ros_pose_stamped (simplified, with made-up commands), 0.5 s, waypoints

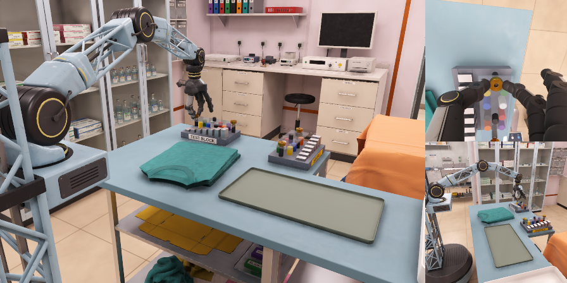R 972 129 100, 6 1 -100, 100 -2 6, 22, tips 0 -24 176, 30 96 176, 0 22 178, -30 95 176. Base. Camera -392 -756 537, 81 47 -34, 50 -86 0
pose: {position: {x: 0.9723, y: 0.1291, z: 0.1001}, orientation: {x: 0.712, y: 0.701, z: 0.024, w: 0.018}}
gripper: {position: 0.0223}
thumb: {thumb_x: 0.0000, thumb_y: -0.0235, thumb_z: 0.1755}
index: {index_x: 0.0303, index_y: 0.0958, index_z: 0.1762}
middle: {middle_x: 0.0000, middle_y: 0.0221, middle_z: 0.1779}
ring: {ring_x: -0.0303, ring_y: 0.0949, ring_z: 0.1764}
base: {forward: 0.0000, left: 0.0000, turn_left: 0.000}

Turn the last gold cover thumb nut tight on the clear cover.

pose: {position: {x: 0.9730, y: 0.1285, z: 0.0998}, orientation: {x: 0.934, y: 0.356, z: 0.013, w: 0.021}}
gripper: {position: 0.0078}
thumb: {thumb_x: 0.0000, thumb_y: -0.0093, thumb_z: 0.1700}
index: {index_x: 0.0303, index_y: 0.0959, index_z: 0.1761}
middle: {middle_x: 0.0000, middle_y: 0.0013, middle_z: 0.1691}
ring: {ring_x: -0.0303, ring_y: 0.0956, ring_z: 0.1759}
